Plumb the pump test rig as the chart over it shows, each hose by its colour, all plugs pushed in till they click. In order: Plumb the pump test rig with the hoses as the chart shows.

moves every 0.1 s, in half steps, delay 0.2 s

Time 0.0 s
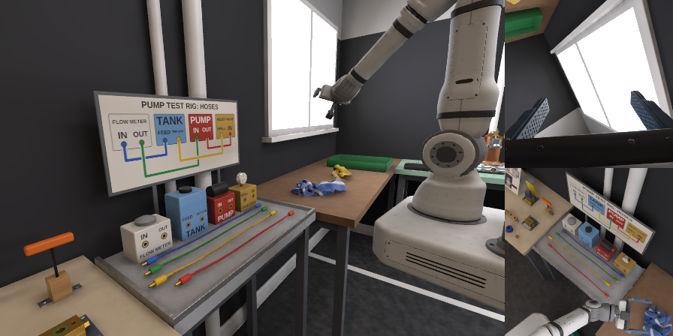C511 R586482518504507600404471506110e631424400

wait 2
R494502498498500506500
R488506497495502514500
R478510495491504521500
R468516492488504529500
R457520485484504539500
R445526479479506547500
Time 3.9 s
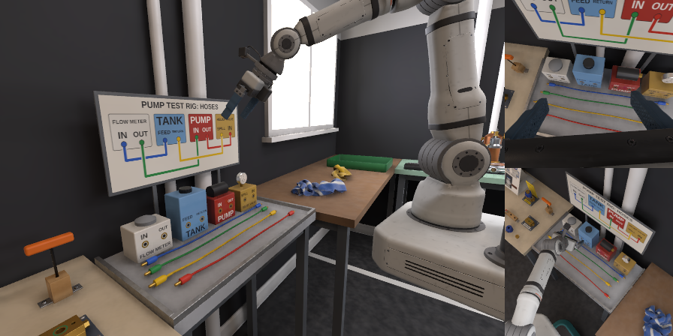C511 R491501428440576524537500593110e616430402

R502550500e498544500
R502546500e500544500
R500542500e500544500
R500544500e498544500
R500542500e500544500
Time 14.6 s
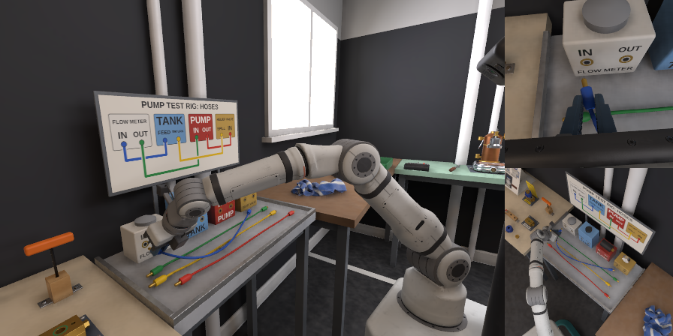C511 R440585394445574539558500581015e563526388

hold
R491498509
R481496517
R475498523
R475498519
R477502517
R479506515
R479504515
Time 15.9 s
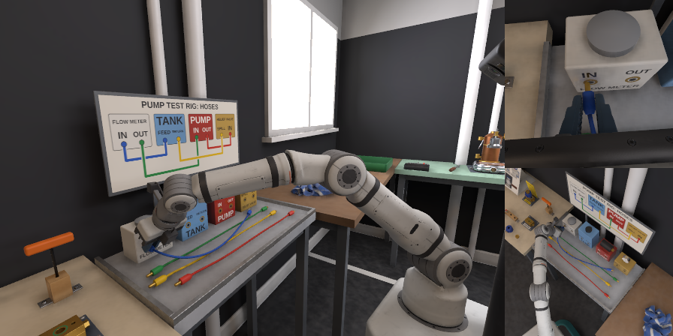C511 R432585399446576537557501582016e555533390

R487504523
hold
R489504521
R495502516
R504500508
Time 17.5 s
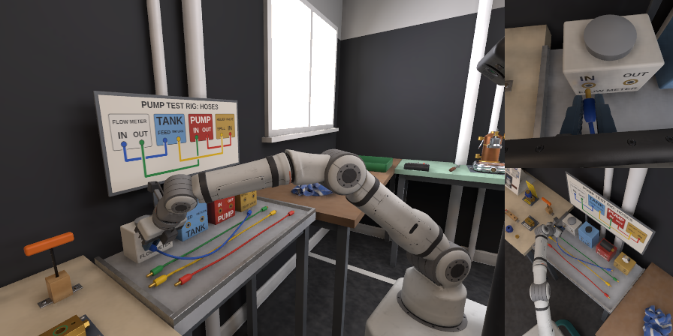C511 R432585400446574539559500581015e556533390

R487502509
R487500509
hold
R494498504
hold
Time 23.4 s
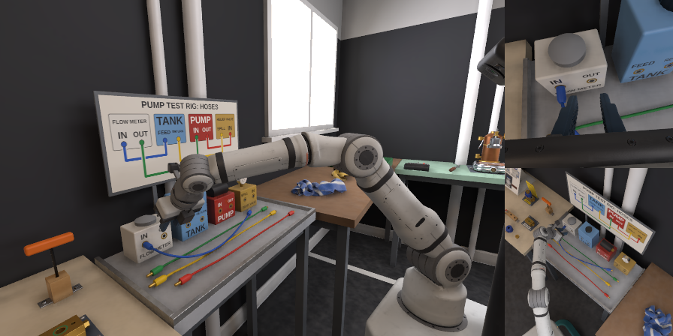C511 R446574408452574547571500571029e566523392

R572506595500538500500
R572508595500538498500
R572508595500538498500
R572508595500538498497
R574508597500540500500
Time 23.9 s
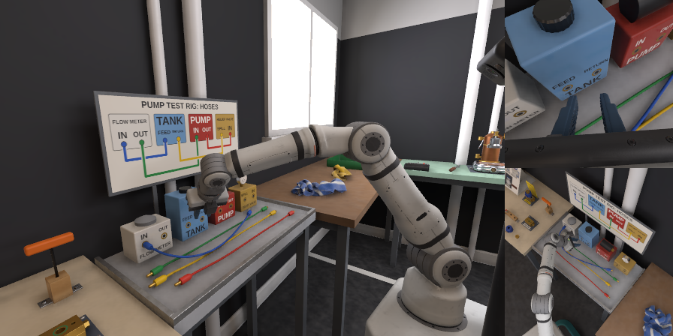C511 R464576432470574560590500544029e573516399

R574508595502540500500
R574508597502540500500
R574508595500538498500
R574506595500538498500
R571506588500538500500
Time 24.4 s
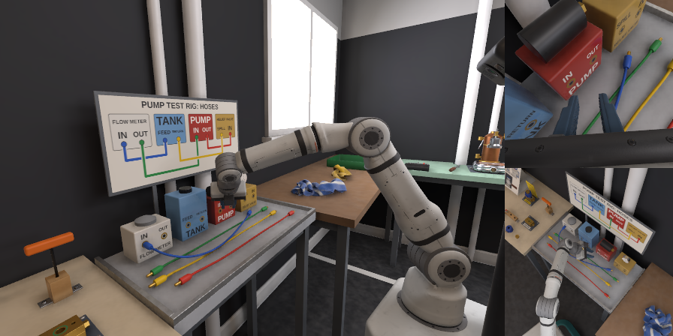C511 R483578457492574567599501511026e578514406

R560506576500532500500
R549504559500526500500
R528502534
hold
hold
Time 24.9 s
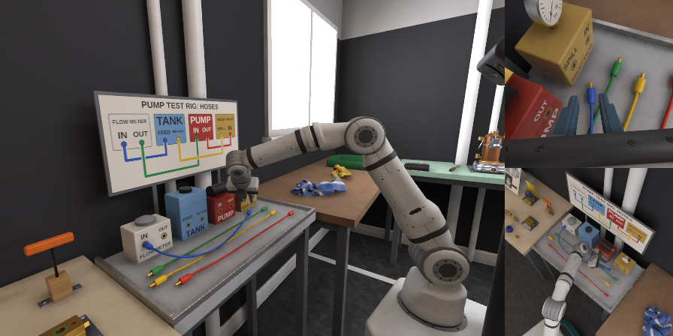C511 R498580476511575566599501483026e580513414

hold
R500500500500502498500
hold
R500510508
R503526522500502500500
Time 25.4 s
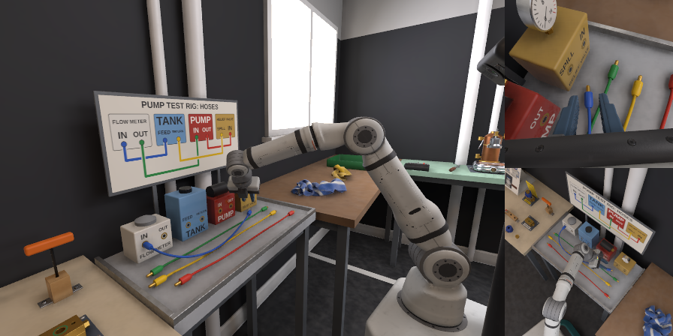C511 R499580477512574566598500482026e580514415

R504542534500504500500
R504550536500504500500
R502550528
R501550514500502500500
R500540500
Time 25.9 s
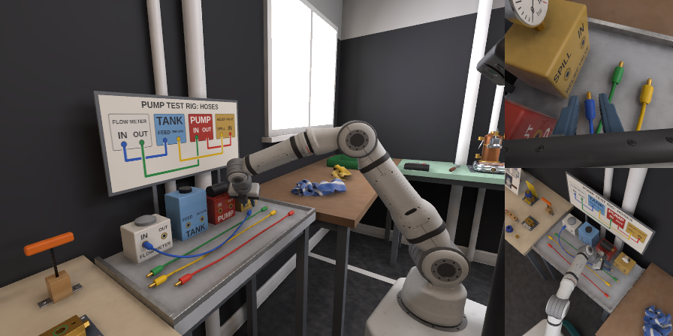C511 R499588484514574565598500480026e577516418

R497524484
R495510478
hold
hold
hold
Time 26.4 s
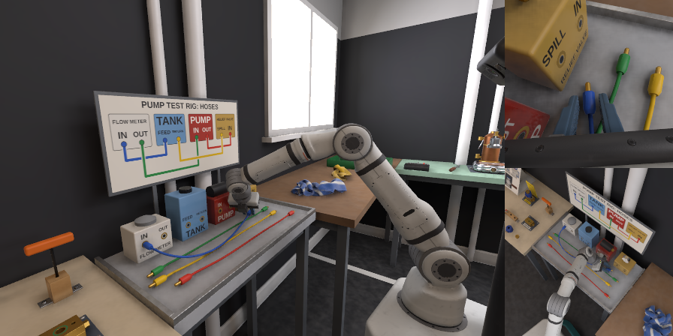C511 R499596482514574565598500479026e574518418

R500500500500500500474
hold
hold
hold
hold
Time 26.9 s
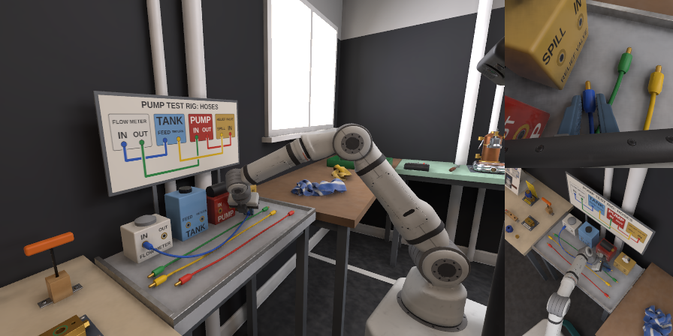C511 R499596482514574565598500479017e574518418

hold
hold
hold
hold
hold
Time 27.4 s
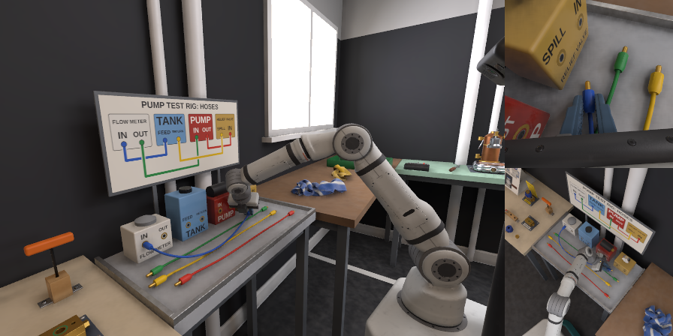C511 R499596482514574565598499479016e574518418

R498472492500494500500
R493444482500488500500
R486422465500480500500
R479426455500472500500
R470448440500466500500
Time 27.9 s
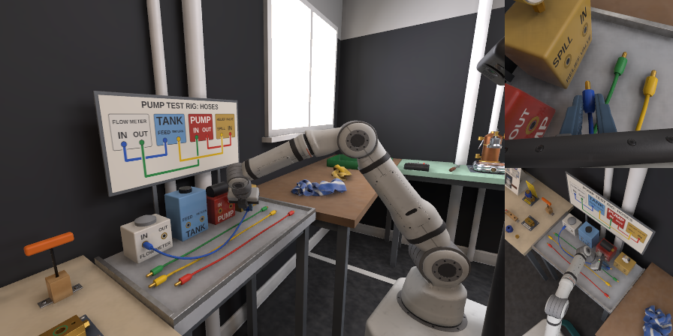C511 R498589479511574566599500485016e576516417

R462472432500464500500
R456492427500462500500
R456498425500462500500
R458500425500462500500
R456500425500462500500
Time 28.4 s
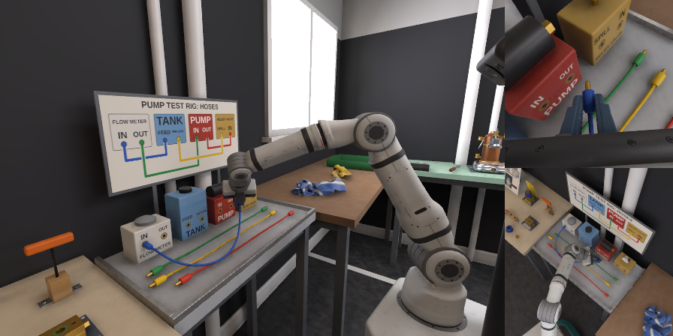C511 R489579463490574566599499515016e583511409

R456498425498462502500
R457498423498462502500
R457498423498462500500
R457498423500460500500
R457498423500460500500
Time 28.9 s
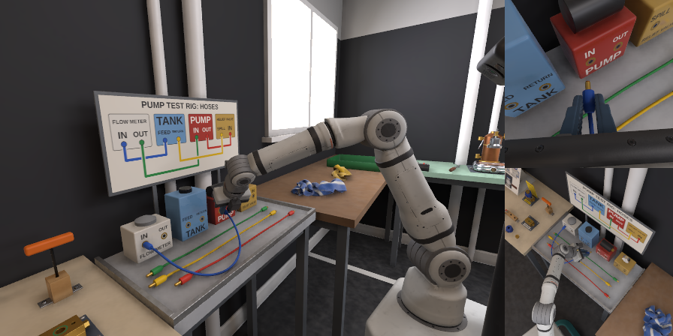C511 R479579445471574560590500544016e586509404

R458500425500462500500
R456510437498464500500
R455520455498466500500
R459532483498472500500
R468536504500482502500
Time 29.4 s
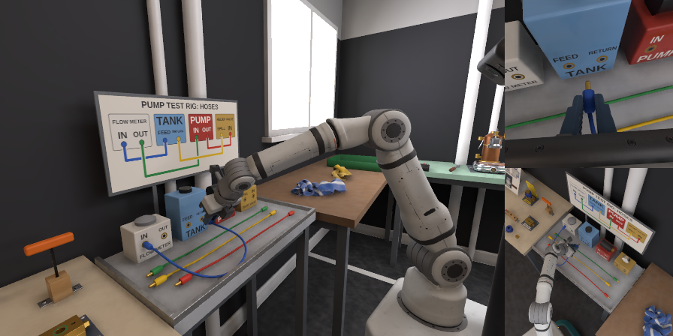C511 R467580426452574546568499573015e585509400

R481526511500490502500
hold
R500498500
hold
R498498502
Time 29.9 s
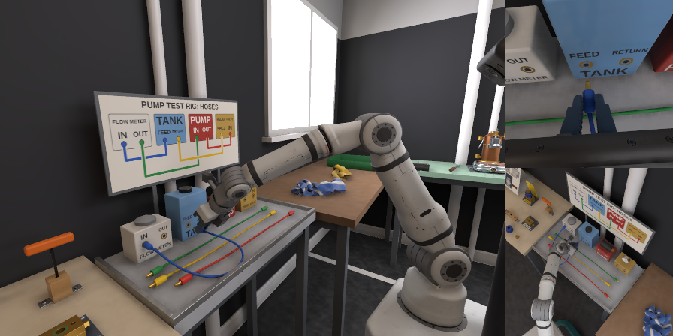C511 R461586425446574540559500581015e581511401

R492494506
R481492511
R477494513
R479498515
R481504515
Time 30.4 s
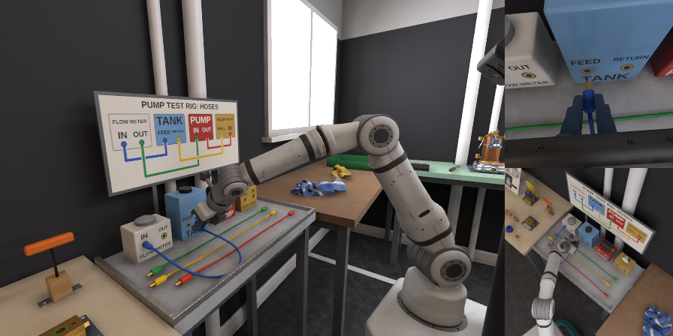C511 R458585427446574540559500581015e580512402

R481506515
R479502515
R479500515
R475500517
R475500517
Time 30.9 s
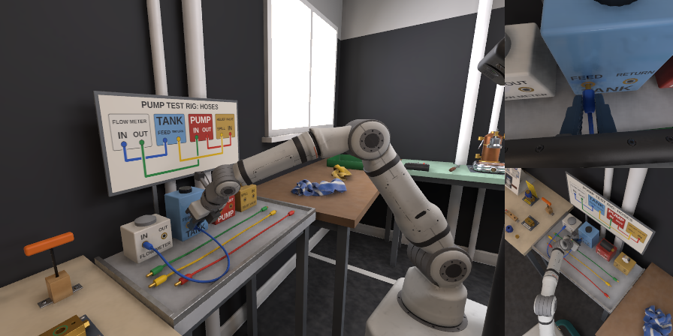C511 R454585430446574540559499581015e575515403

hold
R483498511
hold
hold
R492498504
R500498498
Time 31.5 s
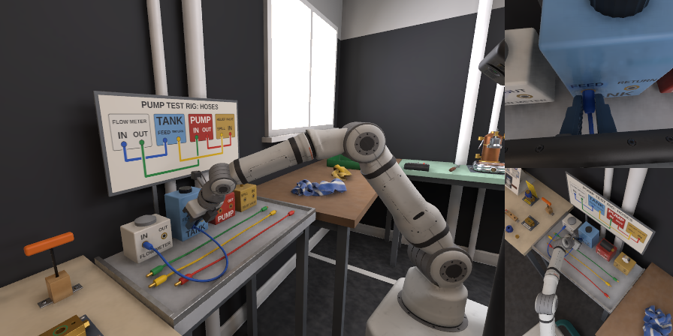C511 R452585432448576539559499581015e573517404

R502498496
hold
hold
R502498496500500500514
hold
hold
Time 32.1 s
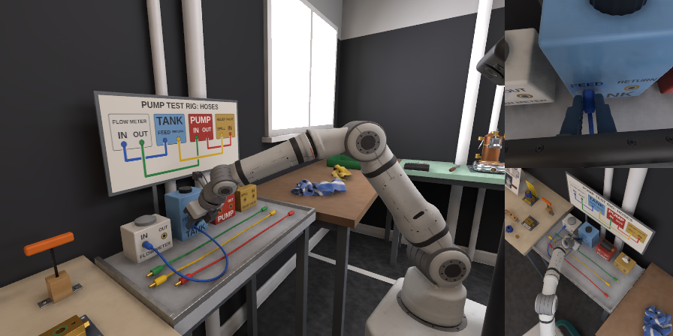C511 R452586431446574540559499581015e574516404

hold
hold
R500500500
R502494498
R517468489
R532442476500498500500
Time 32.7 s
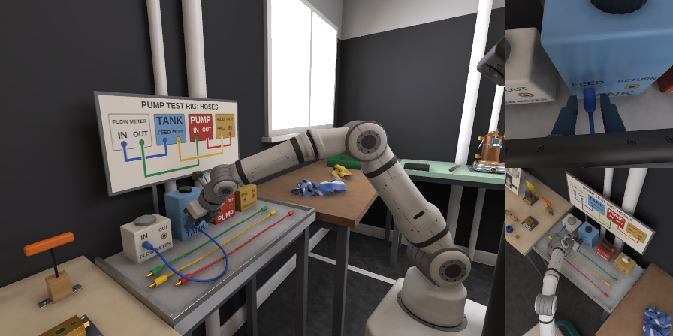C511 R453585431446574540559499581029e574516403

R530434464500486500500
R517452459500474500500
R498476464500466500500
R488494467498460500500
R482506471498458500500
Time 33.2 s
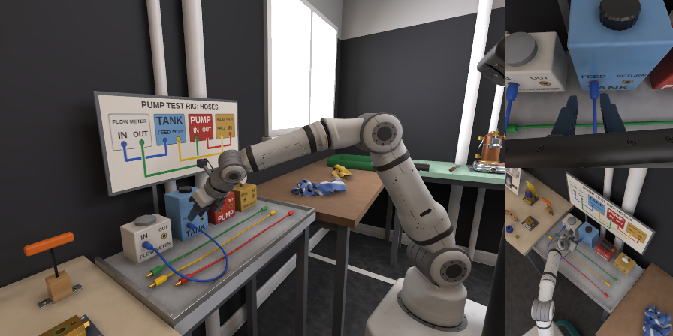C511 R458574425443574535551499586029e583510402

R482508471500458500500
R484506467500460500500
R484506469500460500500
R484504469500458500500
R484506469500458500500
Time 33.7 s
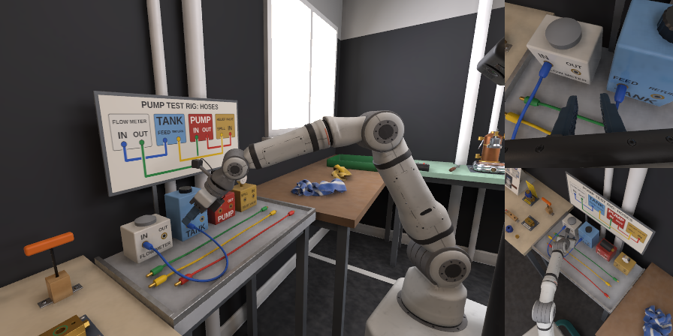C511 R454574416434574513519500598029e584510403

R484506469498458500500
R486506469498458500500
R486506469500458500500
R486506469500458502497
R486506469500458500500
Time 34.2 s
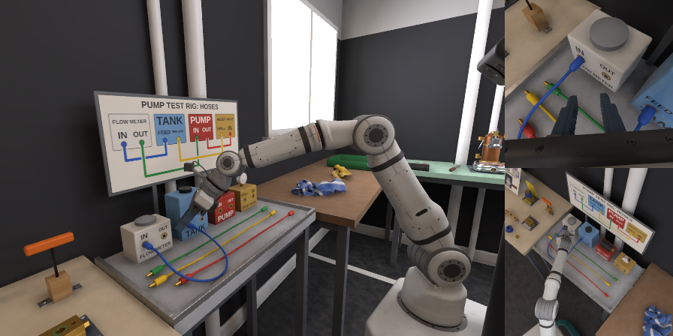C511 R450576409434575488483500598029e580513406

R488506471500458500500
R488506469500458500500
R488506471498458500500
R488506469498460500500
R490506471500460500500
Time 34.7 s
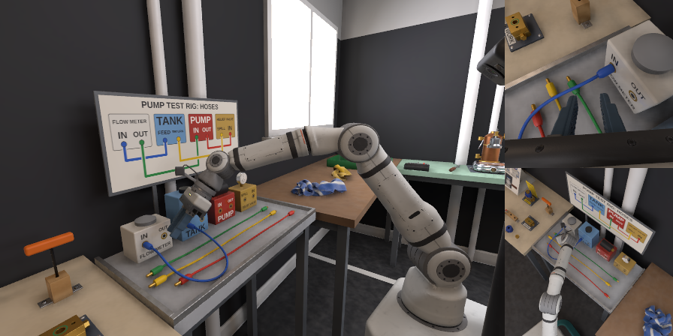C511 R447578401443575466448500586026e572518409

R490506471500460502500
R490506473498462500500
R491506477498468500500
R495502484500476500500
R498500492500486500500
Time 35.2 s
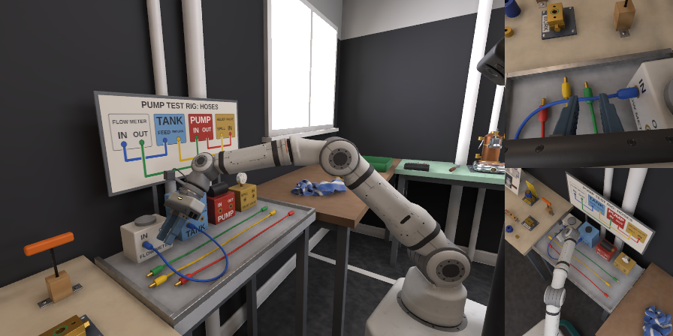C511 R444579394457574449424500565026e561528411

hold
hold
hold
R507512518
R514526535500502502500
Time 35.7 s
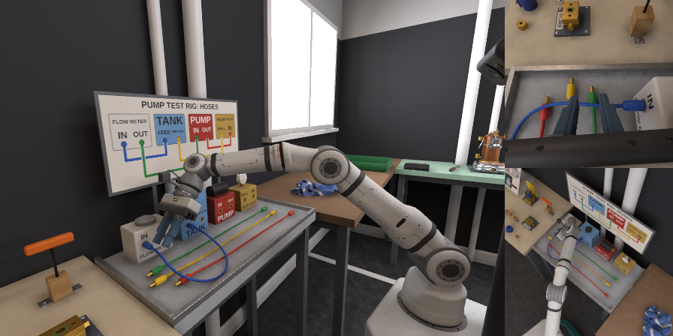C511 R443580391465575443415500553026e556533412

R514540533
R507548512
R494548494
R487540481
R484528473
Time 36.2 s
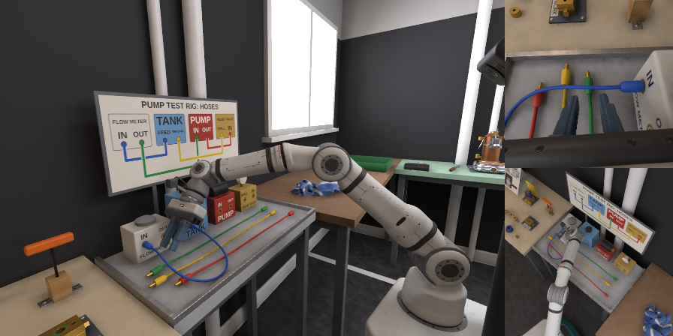C511 R445587397464574443415500553026e558531414

R482522469
R482516471
R484514473
R491508483
R496504494
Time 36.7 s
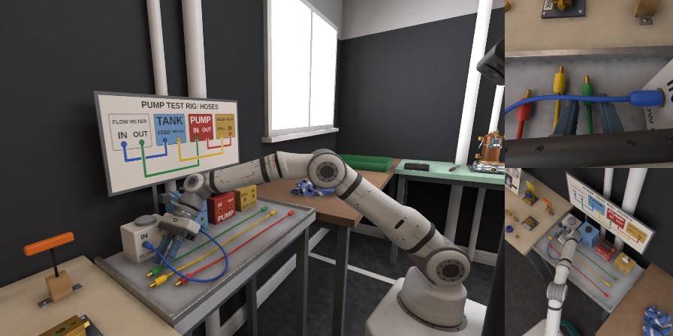C511 R441595390464574443415500553026e554536411

hold
R498500498500500500474
hold
hold
hold
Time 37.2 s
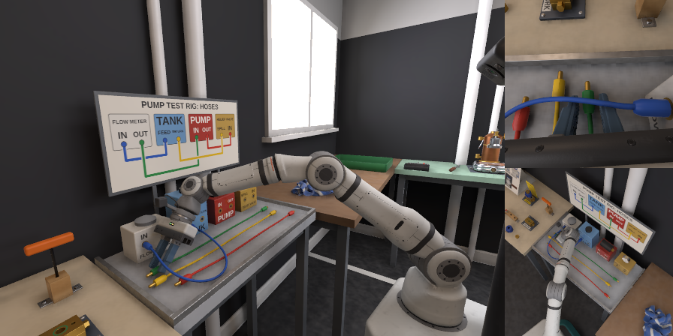C511 R440596388464574443416500554026e553537410

hold
hold
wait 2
R521494517
R540488538
R550480561500508500500
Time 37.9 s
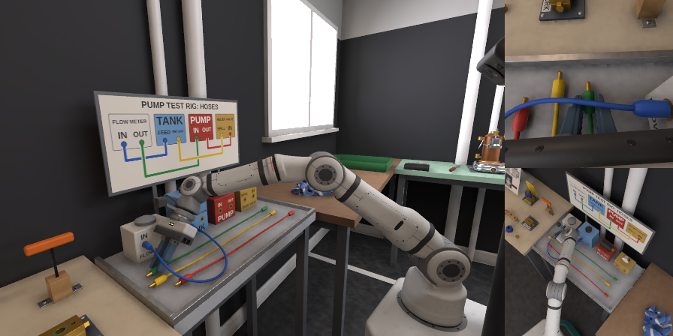C511 R440596388464574443416500554015e553537410

R542478565500518500500
R525476550500528500500
R506478526500534500500
R495484512500538498500
R493482512500538500500
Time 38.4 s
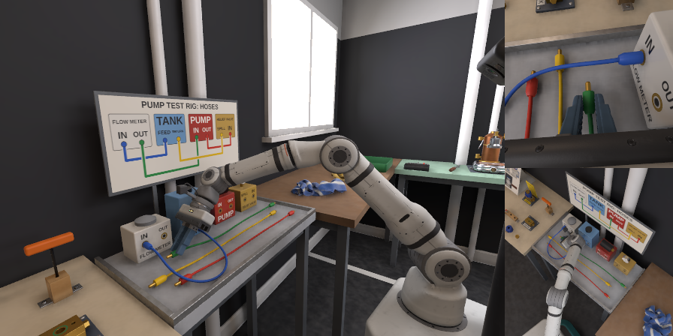C511 R449591402456574449424500565015e563526414

R493480512500538500500
R495482512500538500500
R497482510500538500500
R499482510502538500500
R499482510502540500500
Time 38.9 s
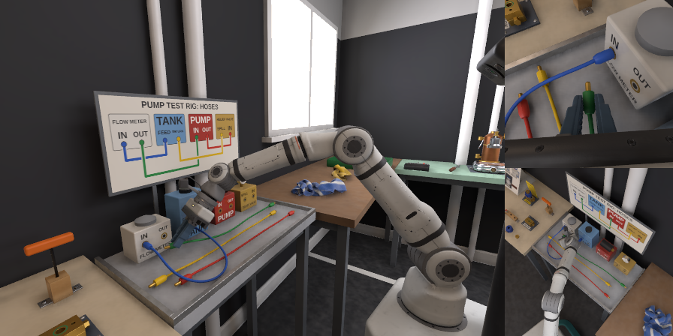C511 R448587404442574466450500587015e570519411

R499482510500540500500
R501484510500538500500
R502482508500538500500
R504484502500538500500
R504488500500540500500
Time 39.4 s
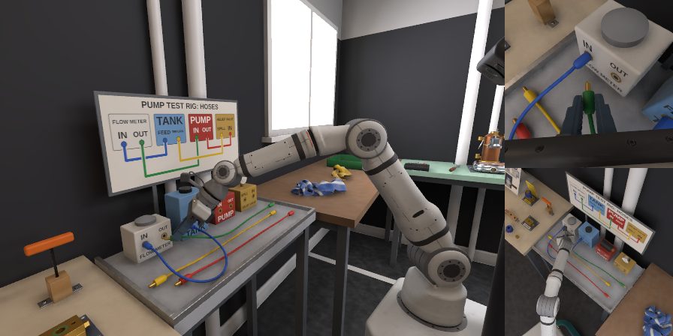C511 R447582407433574488482500598015e576515406

R506490498500540500500
R508492494500540500500
R510494493500538500500
R511496489500538500500
R513498489500540500500
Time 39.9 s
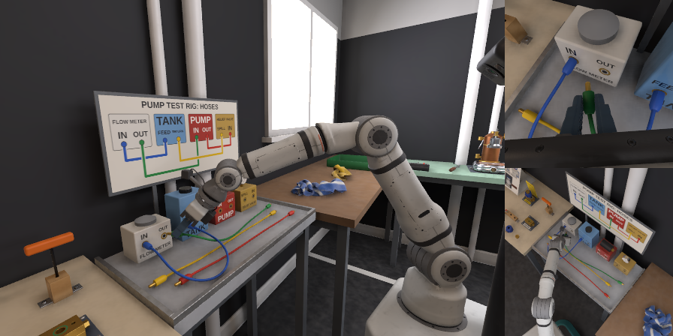C511 R449579406433574510516500599015e579513401

R511500491500540500500
R502508498500538500500
R494518506500536500500
R483530513500530500500
R479534519502522500500
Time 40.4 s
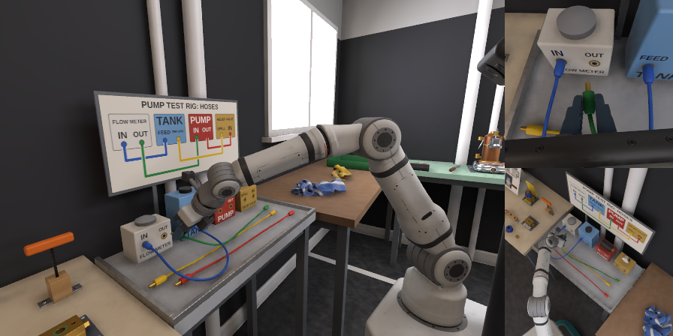C511 R451580405440574532547500588015e577514395

R483524515500512500500
R494510506
hold
hold
hold
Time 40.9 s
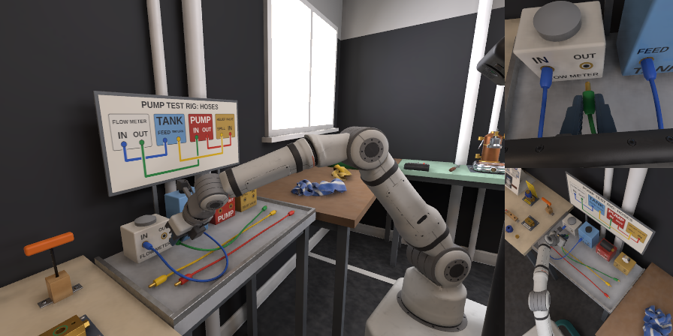C511 R447586407445574540559500581015e570519394

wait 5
R490494507
R481492513
R475496519
R477500517
R477502517
R479504515
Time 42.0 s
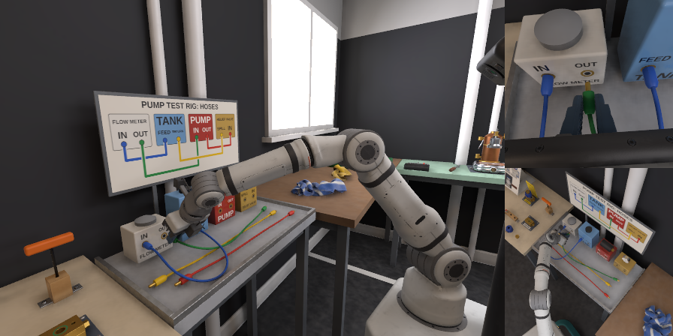C511 R444585409445574539558500581015e568521395

R479504515
R479500515
R475500517
R475500519
R475500517
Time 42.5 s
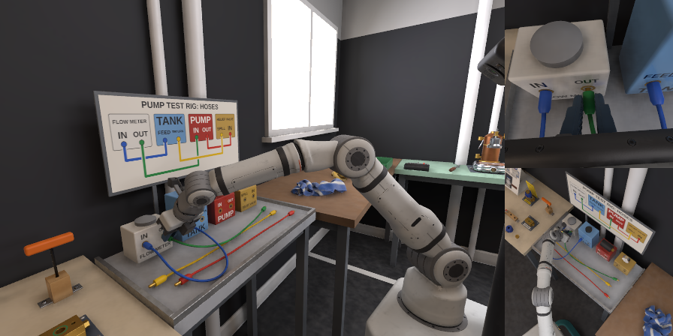C511 R440585413446574539559500581015e563525396

R483500511
R490500505504500506500
R498500502
R498500500
hold
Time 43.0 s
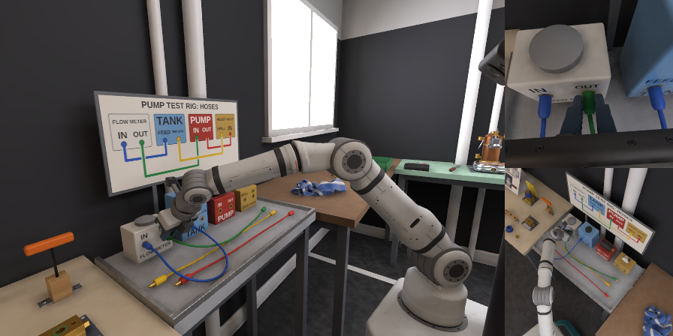C511 R439585414447575539559500581015e562526396

hold
R500500498
R502500496
hold
hold
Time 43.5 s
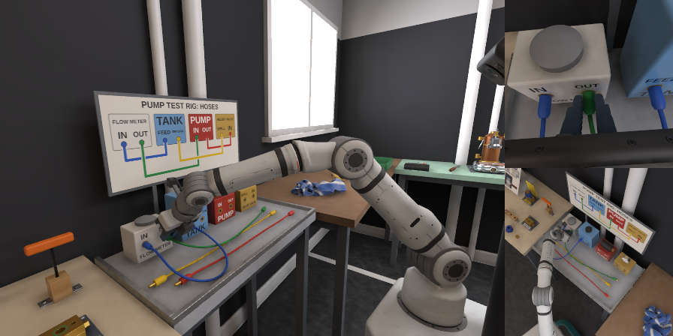C511 R439586414445573540559500581015e563525396

R502498496500498500514
hold
hold
R502500500
R504496498
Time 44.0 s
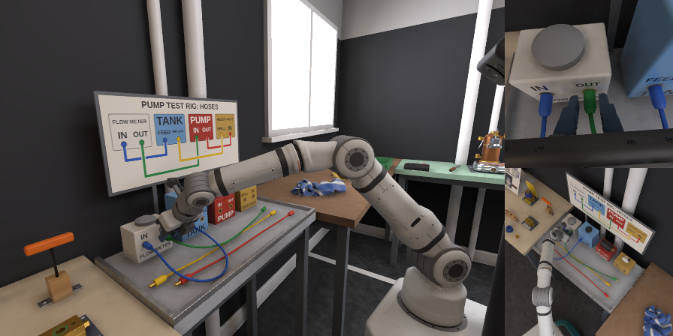C511 R439585413444573540558500581029e563525396

R517470489
R533444482500502500500
R554436497500510500500
R567450524498520500500
R571474554498530498500
